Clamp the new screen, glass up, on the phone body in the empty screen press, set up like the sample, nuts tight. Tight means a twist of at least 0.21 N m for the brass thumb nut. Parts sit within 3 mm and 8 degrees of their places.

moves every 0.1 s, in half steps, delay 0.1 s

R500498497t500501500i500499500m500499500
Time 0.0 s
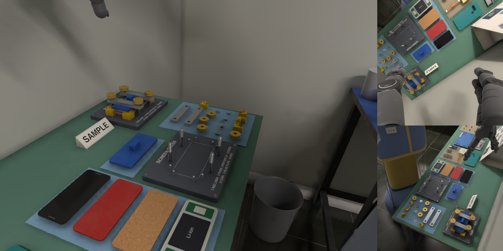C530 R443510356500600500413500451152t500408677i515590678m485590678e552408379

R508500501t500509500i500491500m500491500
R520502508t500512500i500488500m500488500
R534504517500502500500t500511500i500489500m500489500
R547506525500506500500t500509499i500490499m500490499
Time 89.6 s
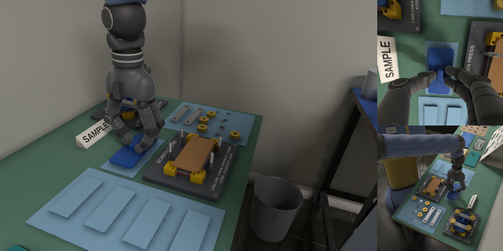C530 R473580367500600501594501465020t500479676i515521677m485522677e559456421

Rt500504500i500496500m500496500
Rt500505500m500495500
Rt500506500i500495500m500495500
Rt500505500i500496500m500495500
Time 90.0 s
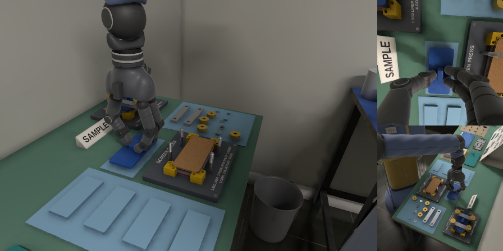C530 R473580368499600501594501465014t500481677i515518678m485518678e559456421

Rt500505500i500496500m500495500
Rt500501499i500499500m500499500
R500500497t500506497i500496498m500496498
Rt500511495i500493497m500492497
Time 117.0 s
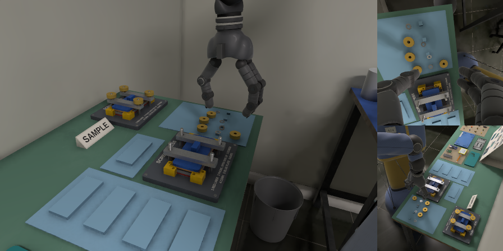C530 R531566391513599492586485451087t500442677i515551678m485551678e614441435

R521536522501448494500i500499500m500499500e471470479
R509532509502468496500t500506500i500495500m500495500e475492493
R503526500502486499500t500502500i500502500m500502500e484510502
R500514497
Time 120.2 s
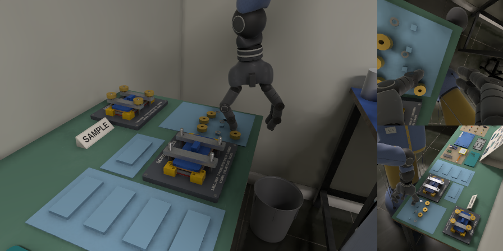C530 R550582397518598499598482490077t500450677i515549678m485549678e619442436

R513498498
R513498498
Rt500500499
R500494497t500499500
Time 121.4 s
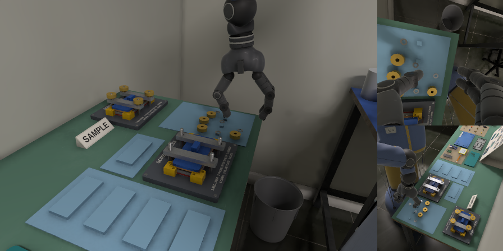C530 R542576404518598494593481469078t500449677i515549678m485549678e619440435

R486494508
hold
hold
hold
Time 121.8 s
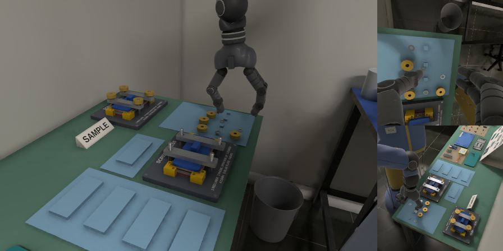C530 R540575406518598493592481465078t500449677i515549678m485549678e618440435

R499508498
R499518498
R500524497
R500522497
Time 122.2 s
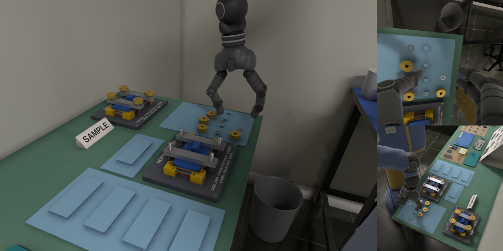C530 R540578407518598493592481465078t500449677i515549678m485549678e617443436

R500518497
R500514497
R504506495e497502500
R509500491e504498499
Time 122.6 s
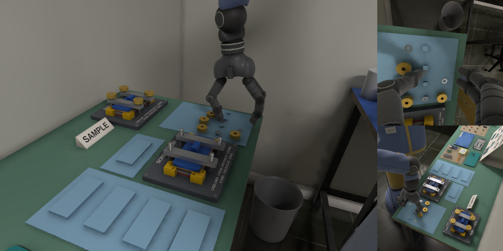C530 R540582406518598493592481465077t500450676i515549678m485549678e617444437

R515500490502500499500
R516500488
R515500490t500501500
R514500492
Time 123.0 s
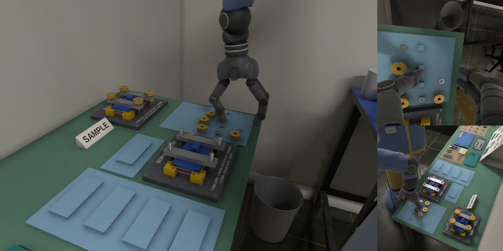C530 R543582405517598494592482465079t500448677i515549678m485549678e619444437

R515500494
R515500494t500502500
R515500494
R515500494t500503500
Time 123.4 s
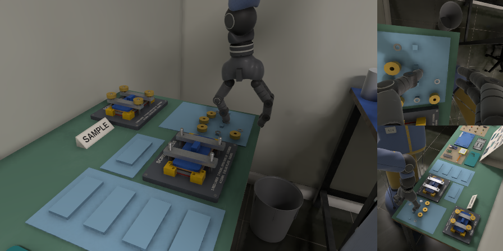C530 R546582404517598494592482465079t500447677i515549678m485549678e621444437

R517500493
R519500492t500503500
R516500491t500503500
R514498492
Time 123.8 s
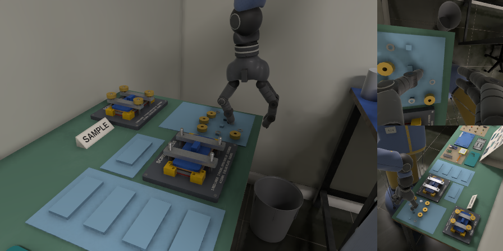C530 R549582403517598494592482465079t500448676i515549678m485549678e624444438

Rt500503500
R502496496
R497486500
R493474505500496500500t500499500
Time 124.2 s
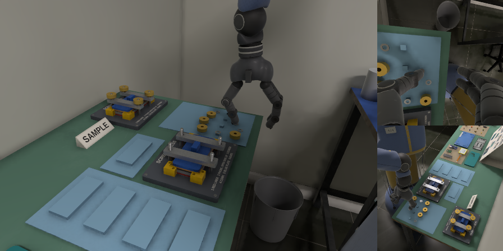C530 R551582402518598494592481465076t500451676i515549678m485549678e625444437

R483472517501484504500
R469476532502470506500t500498500e496480491
R455484547503454510500e491484491
R446490555502442513500e498492497
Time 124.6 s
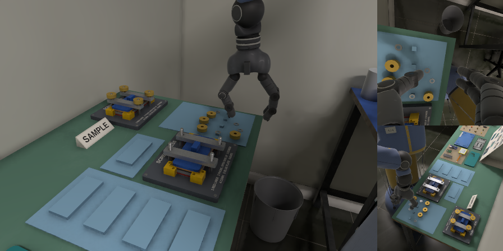C530 R546577408515599497597485480077t500450676i515549678m485549678e624439436

R445494561500438517500e507500500
R444498562500438517500
R451500555499446516500
R459502546498456511500
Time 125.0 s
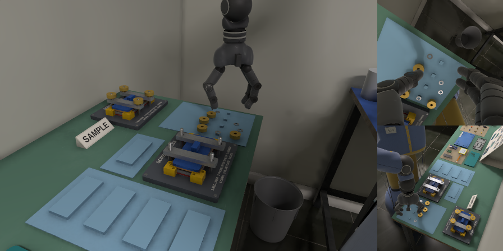C530 R534576421505600501597495525078t500449676i515549678m485549678e625440436

R470506534500474507500
R478510521501488504500
R489508508
hold
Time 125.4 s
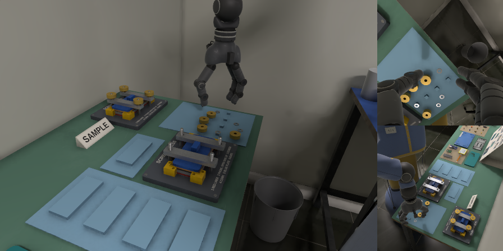C530 R528578428500600500591500541078t500449676i515549678m485549678e624442437

hold
hold
R499502498t500504498i500496498m500496498
R499506498t500510490i500488486m500488486
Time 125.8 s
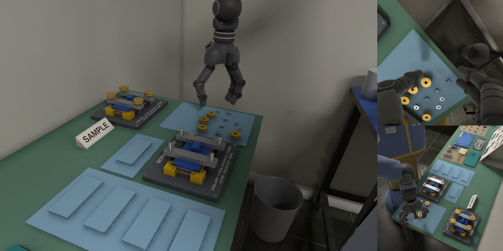C530 R528579428500600500591500541078t500449676i515549678m485549678e624442437

R500508497t500512485i500488485m500488485
R500506497t500512485i500488486m500488486
R499506496t500510490i500489493m500489493
R498506497i500489497m500489497
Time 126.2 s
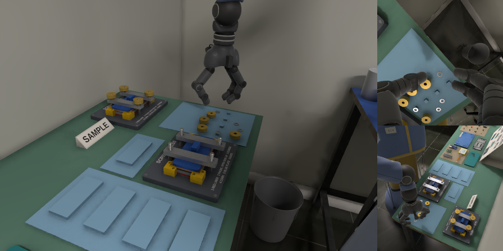C530 R528580428500600500591500541051t500462663i515536663m485536663e623443437

R499506498i500491499m500491499
R500506497t500502500m500494499
R500506497t500504501i500494500m500494500
R500508497t500508501i500495500m500495500e496504501
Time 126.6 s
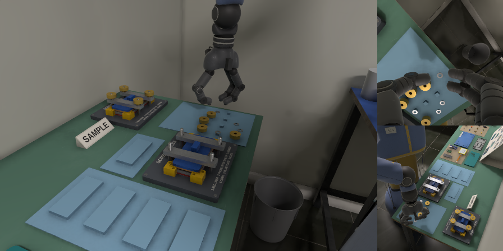C530 R528583428500600500591500541033t500469658i515524660m485524660e623445438

R499508498t500505500i500495500m500495500
R498506497t500504500
Rt500504500
Rt500504500
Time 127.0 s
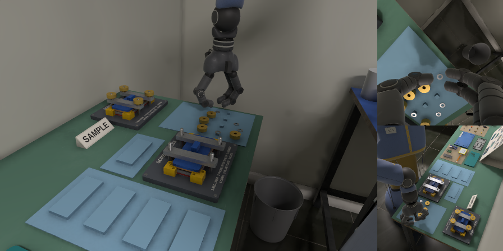C530 R528584428500600500591500541021t500475659i515519660m485519660e622445438

Rt500500499
Rt500501499i500498499m500498499
R499498498i500499500m500500499
R499504498t500503499i500498499m500499499
R500512497t500502500i500501500m500501500
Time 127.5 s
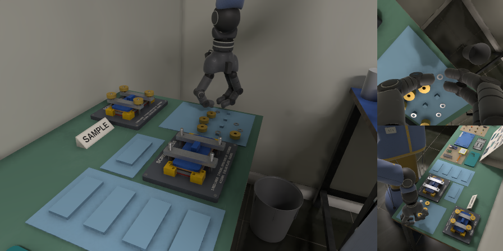C530 R528585428500600500591500541017t500478658i515518660m485518659e622445438

R500516497m500501501
R500516497500498500500
R499512498
R499508498500500500500
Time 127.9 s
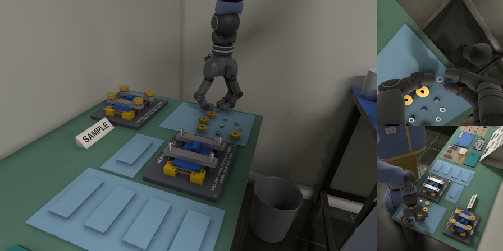C530 R528588428500600500591500541016t500480658i515518660m485518660e621448439

R500504497
hold
hold
Rt500505501i500496501m500496501
hold
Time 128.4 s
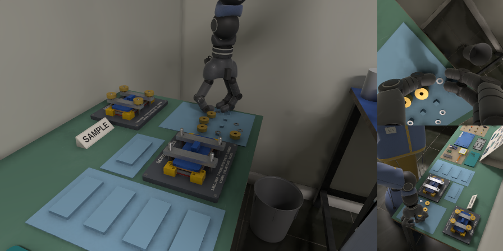C530 R528589428500600500591500541015t500481658i515518660m485518660e621448439

Ri500495500m500495500
Rt500504500i500495500m500495500
Rt500504500i500495500m500495500
Rt500499500i500495500m500499500
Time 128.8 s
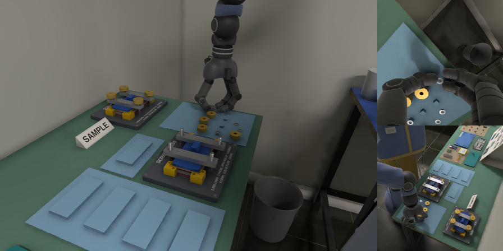C530 R528589428500600500591500541006t500485659i515512660m485515661e621448439

Ri500495500
Rt500501499i500500499m500498499
Rt500503499i500500499m500497499
Rt500504498
Ri500499500
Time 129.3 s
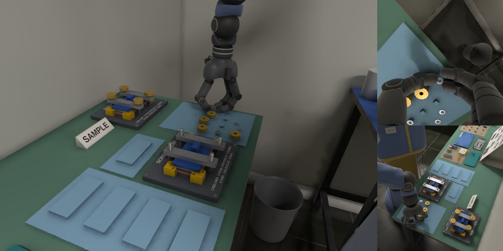C530 R528589428500600500591500541005t500485659i515510659m485515660e621448439

hold
Rt500503499
R499498498
R499492498
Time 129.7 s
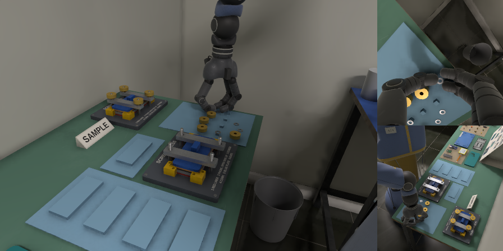C530 R528589428500600500591500541004t500485658i515509659m485515660e621448439

R500486497
R498480494m500495498
R495474486
R486474473
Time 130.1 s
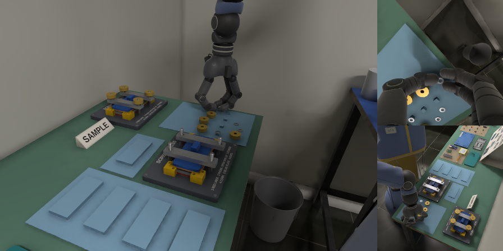C530 R528586428500600500591500541004t500486659i515509659m485515661e621446438

R477474457
R468476442e464486491
R463478428e455484488
R457476415e445486485
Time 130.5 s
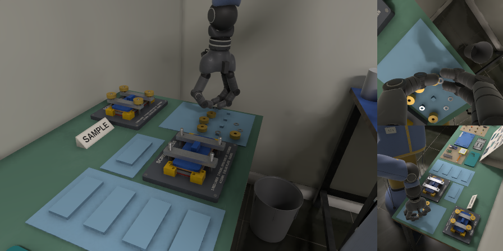C530 R523581418500600500591500541004t500486659i515509659m485515661e614442436

R452474404e436488482
R449472397e431486478
R447472395e427488476
R450474403e431490475
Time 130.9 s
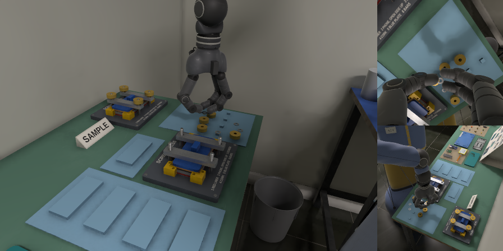C530 R512576398500600501591500541004t500486659i515509659m485515661e599438431

R455476412e439490477
R461482425
R469486436
R477494450
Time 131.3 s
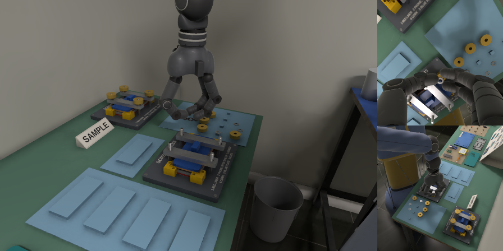C530 R503572380500600501591500541004t500486659i515509659m485515661e586436425

R483502466
R488506479
hold
hold
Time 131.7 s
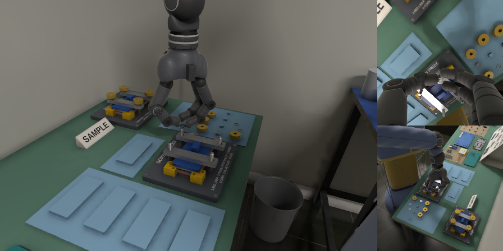C530 R500573374500600500591500541004t500486659i515509659m485515661e582437424

hold
hold
R498500497
R498502497
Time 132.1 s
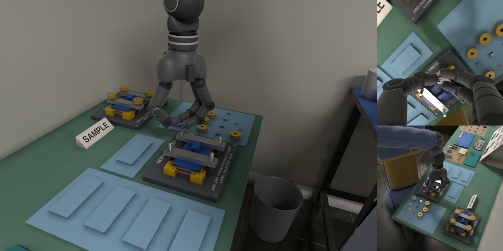C530 R500573374500600500591500541004t500486659i515509659m485515661e582437424

R498504497
R498504497
R498504497
R500504497
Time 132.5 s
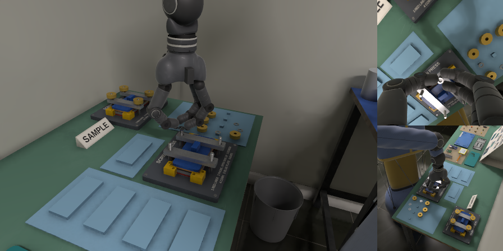C530 R499574374500600500591500541003t500486658i515509659m485514660e581438424

R500504497
R499506498t500502499i500499499
R498508497
R499498498
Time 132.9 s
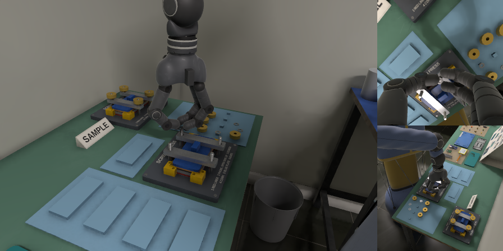C530 R499575374500600500591500541001t500487658i515508659m485513659e581439425

hold
hold
R499498496
hold
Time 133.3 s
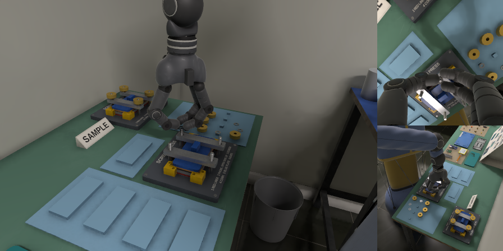C530 R499575374500600500591500541000t500488658i515508658m485513660e581439425

hold
hold
R500498497
R502496499
R502498499
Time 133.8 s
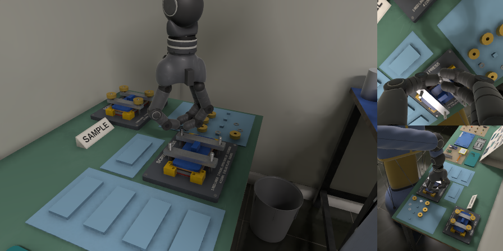C530 R500575374500600500591500541000t500487658i515508658m485513660e581439425

R500502497
R500504497
R499506498
hold
